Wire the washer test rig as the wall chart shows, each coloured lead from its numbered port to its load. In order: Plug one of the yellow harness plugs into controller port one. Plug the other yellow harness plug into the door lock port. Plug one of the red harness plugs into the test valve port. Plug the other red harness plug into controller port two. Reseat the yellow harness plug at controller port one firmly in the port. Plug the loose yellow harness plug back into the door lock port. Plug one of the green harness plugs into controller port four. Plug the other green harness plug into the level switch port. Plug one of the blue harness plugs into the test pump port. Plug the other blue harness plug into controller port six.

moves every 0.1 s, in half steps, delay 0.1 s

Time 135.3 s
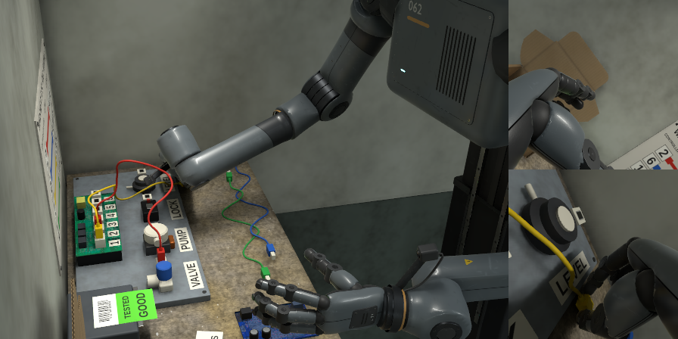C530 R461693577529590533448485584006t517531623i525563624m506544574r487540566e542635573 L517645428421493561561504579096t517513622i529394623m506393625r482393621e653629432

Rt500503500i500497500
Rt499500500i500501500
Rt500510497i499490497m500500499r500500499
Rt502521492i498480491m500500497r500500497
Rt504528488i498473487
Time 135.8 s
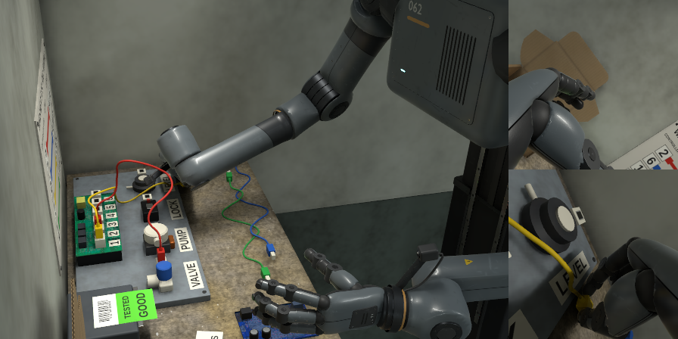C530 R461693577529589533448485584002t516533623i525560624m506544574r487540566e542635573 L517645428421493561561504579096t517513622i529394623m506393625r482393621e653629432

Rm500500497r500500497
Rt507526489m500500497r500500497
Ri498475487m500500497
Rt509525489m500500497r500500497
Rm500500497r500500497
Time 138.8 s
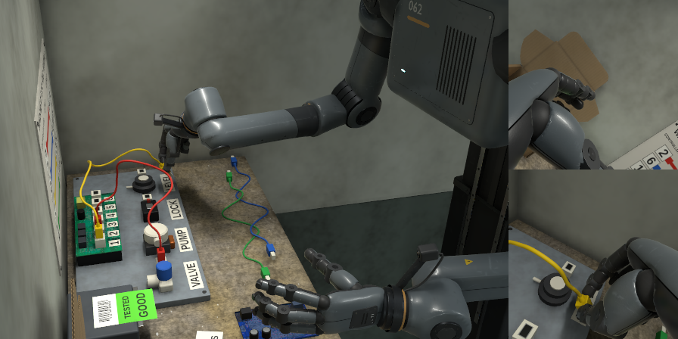C530 R453674562469595493472497596001t519534623i525560624m506544566r487540559e559639573 L517645428421492561561504579096t517513622i529394623m506393625r482393621e653629432

R489494473482508529500
R486500473482508529500
R486510473482508529500
R486518473482508529500
R487522477484506528500
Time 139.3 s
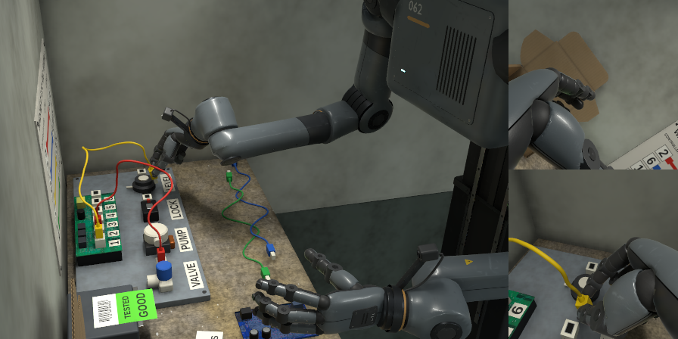C530 R448675554443580481479508597001t519534623i525560624m506544566r487540559e565641568 L517645428421493561561504579096t517513622i529394623m506393625r482393621e653629432

R489522480487504523500
R494514487492502512500
hold
hold
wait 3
R500498503
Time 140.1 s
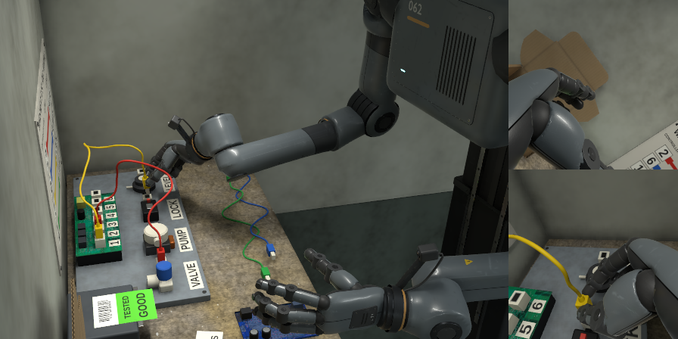C530 R446678551435573477480512597001t519534623i525560624m506544566r487540559e567641566 L517645428421492561561504579096t517513622i529394623m506393625r482393621e653629432

hold
hold
hold
R502506499499504506500
R503510498497508510500
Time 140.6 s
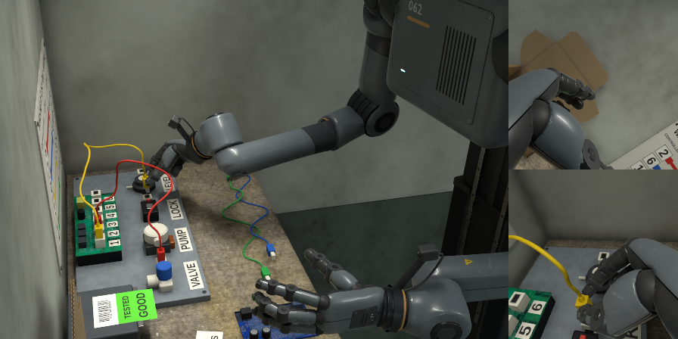C530 R446678551434571478481512597001t519534623i525560624m506544566r487540559e567641566 L517645428421493561561504579096t517513622i529394623m506393625r482393621e653629432

R502510496
R502510499
R500512500
R500512500e498500507
R500510500
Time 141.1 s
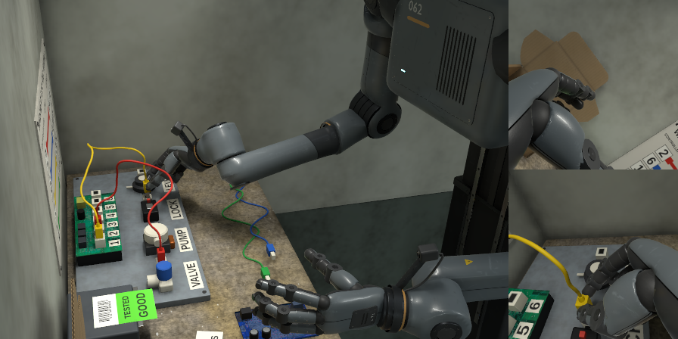C530 R446681551431570479483512598001t519534623i525560624m506544566r487540559e567641566 L517645428421492561561504579096t517513622i529394623m506393625r482393621e653629432

R500510500
R500510500
R500510500
hold
hold
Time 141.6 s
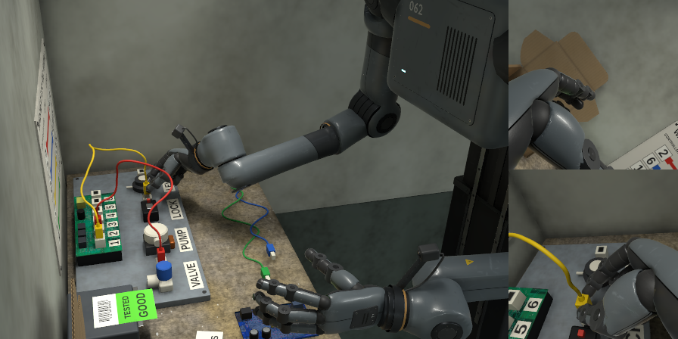C530 R446682551431569479483512598001t520534623i525560624m506544566r487540559e567641566 L517645428421492561561504579096t517513622i529394623m506393625r482393621e653629432

hold
R500514497
R499516496
R502520496
R501524494
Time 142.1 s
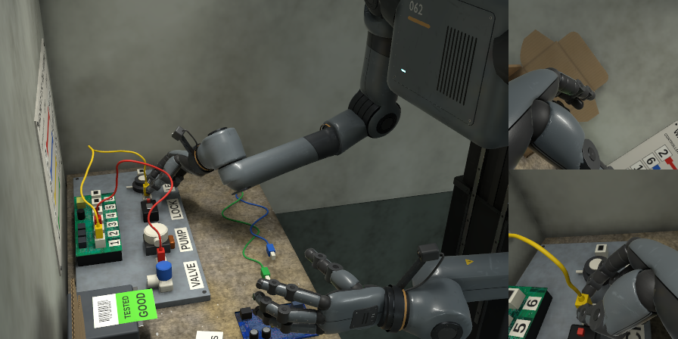C530 R446683551430569479483512598001t520534623i525560624m506544566r487540559e567642566 L517645428421492561561504579096t517513622i529394623m506393625r482393621e653629432

R498528494
R498530494
R498526494
R498528494
hold
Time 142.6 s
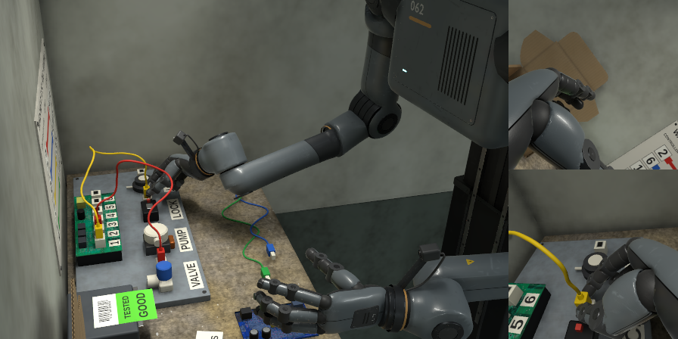C530 R447685550430568480483511598001t522536622i525561624m506544566r487540559e567642565 L518645428421492561561504579096t517513622i529394623m506393625r482393621e653629432

R498522497
R498508501
R498496504
R498492504
R500490503
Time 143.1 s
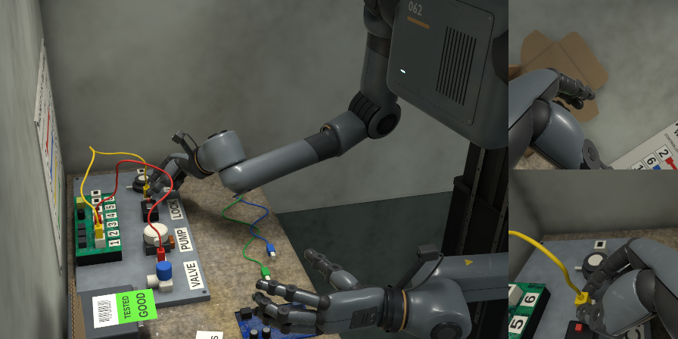C530 R446684550431570479482512598001t521535623i525561624m506544566r487540559e567642565 L517645428421493561561504579096t517513622i529394623m506393625r482393621e653629432

hold
R500492503 L501500502
hold
hold
Rt502520492i498479491
Rt501507498i500493498
